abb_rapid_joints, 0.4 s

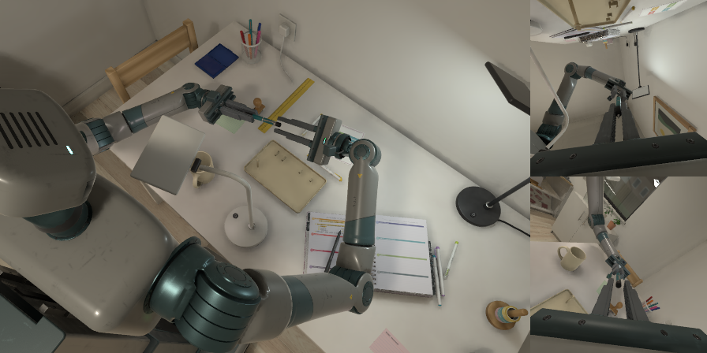R joints 29 30 -23 99 -77 73 -98, 580 -66 246, 1 96 -27, 78 17 61, 24. L joints 27 26 -37 77 -34 67 77, 581 36 215, -1 -96 29, 100 0 2, 12. Torso joints 752. Base. Camera 61 -329 1120, 37 22 -90, 53 -85 1
T_ROB_R: MoveAbsJ [28.9,29.7,-23.2,99.3,-76.8,72.5,-98.1], vmax, fine, tool0;
T_ROB_R: g_MoveTo 24.3;
T_ROB_L: MoveAbsJ [26.8,26.2,-37.3,77.4,-33.9,67.2,77.3], vmax, fine, tool0;
T_ROB_L: g_MoveTo 12.2;
Set_torso [752.0];
Set_base [0.0,0.0,0.0];

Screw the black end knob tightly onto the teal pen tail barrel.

T_ROB_R: MoveAbsJ [28.3,29.0,-22.0,99.9,-78.3,73.1,-116.9], vmax, fine, tool0;
T_ROB_R: g_MoveTo 12.4;
T_ROB_L: MoveAbsJ [28.5,27.8,-41.3,77.0,-30.1,66.1,91.4], vmax, fine, tool0;
T_ROB_L: g_MoveTo 0.0;
Set_base [0.1,0.0,0.0];
